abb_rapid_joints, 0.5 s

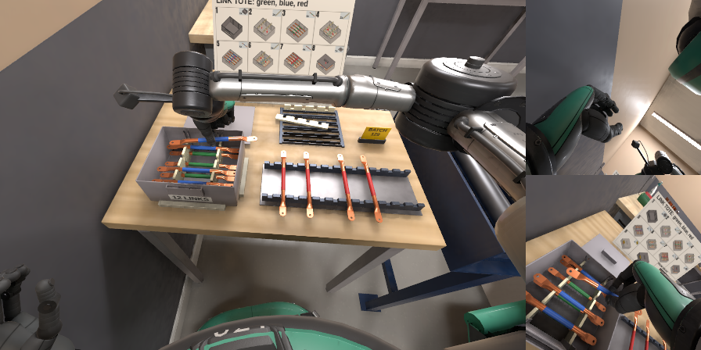R joints 84 20 -86 102 43 -91 87, 497 32 120, 1 0 -100, 99 -11 1, 0, tips 15 36 124, 16 56 125, 6 44 65, -10 40 58, -21 39 54. L joints -56 17 -3 124 24 82 65, 205 245 193, 65 -45 61, -16 -87 -46, 21, tips 15 -29 124, 21 -64 126, 4 -65 125, -12 -65 122, -28 -67 110. Torso joints 280. Base. Head -10 49. Camera 114 -13 481, 58 -11 -81, -17 -99 2
T_ROB_R: MoveAbsJ [84.3,19.7,-86.0,102.5,42.6,-91.3,87.2], vmax, fine, tool0;
T_ROB_R: g_MoveTo 0.0;
T_ROB_R: Set_thumb [15.0,36.0,124.5];
T_ROB_R: Set_index [16.0,56.0,125.4];
T_ROB_R: Set_middle [6.2,44.2,65.1];
T_ROB_R: Set_ring [-10.0,40.4,58.1];
T_ROB_R: Set_little [-20.7,38.8,53.6];
T_ROB_L: MoveAbsJ [-56.4,16.9,-3.0,124.4,24.1,82.3,64.8], vmax, fine, tool0;
T_ROB_L: g_MoveTo 20.8;
T_ROB_L: Set_thumb [15.1,-28.9,124.3];
T_ROB_L: Set_index [21.0,-64.5,125.6];
T_ROB_L: Set_middle [4.1,-65.0,125.4];
T_ROB_L: Set_ring [-12.4,-65.3,121.7];
T_ROB_L: Set_little [-27.8,-67.4,109.6];
Set_torso [279.6];
Set_base [0.0,0.0,0.0];
Set_head [-9.6,48.7];

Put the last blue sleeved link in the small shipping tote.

T_ROB_R: MoveAbsJ [83.8,7.2,-88.1,88.6,41.1,-94.2,94.0], vmax, fine, tool0;
T_ROB_R: Set_thumb [16.0,45.0,121.4];
T_ROB_R: Set_index [17.9,48.3,122.6];
T_ROB_R: Set_middle [6.2,44.1,65.2];
T_ROB_R: Set_ring [-10.4,40.9,57.7];
T_ROB_R: Set_little [-19.8,38.8,53.6];
T_ROB_L: MoveAbsJ [-56.4,17.0,-2.9,124.5,24.1,82.4,64.9], vmax, fine, tool0;
T_ROB_L: Set_thumb [15.2,-29.0,124.4];
T_ROB_L: Set_little [-27.8,-67.3,109.6];
